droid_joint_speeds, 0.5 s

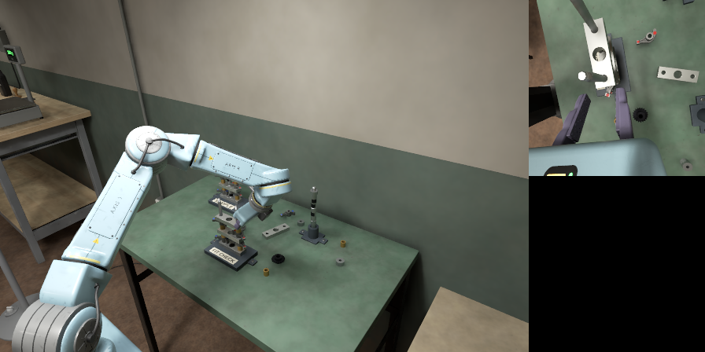R joints -27 56 -60 93 -68 -111 -108, 610 33 154, 1 58 -82, 100 0 1, 40. Torso joints 493. Base. Camera -26 -592 767, 67 58 -47, 63 -77 -5

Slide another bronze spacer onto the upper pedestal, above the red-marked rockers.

[0.29, 0.29, 0.03, -0.02, 0.10, -0.08, -0.40, 0.45, -0.001, 0.000, 0.000, 0.000]
